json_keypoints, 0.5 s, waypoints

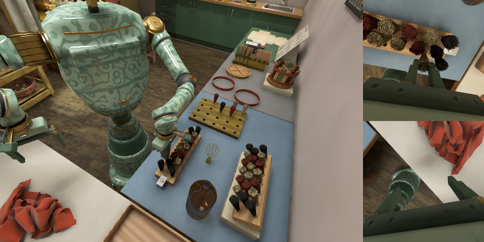R 313 -341 207, 1 0 -100, 0 -100 0, 110. L 495 40 112, 1 0 -100, 44 -90 0, 24. Base. Camera 827 -158 710, -54 44 -72, 57 82 6
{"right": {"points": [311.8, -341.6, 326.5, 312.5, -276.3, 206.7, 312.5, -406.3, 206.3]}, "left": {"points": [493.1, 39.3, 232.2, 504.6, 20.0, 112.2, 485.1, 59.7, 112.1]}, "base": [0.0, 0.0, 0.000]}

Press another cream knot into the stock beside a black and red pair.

{"right": {"points": [311.7, -341.5, 326.6, 312.4, -276.1, 206.8, 312.4, -406.1, 206.5]}, "left": {"points": [493.3, 38.5, 204.7, 499.5, 30.1, 84.7, 490.7, 48.0, 84.7]}}
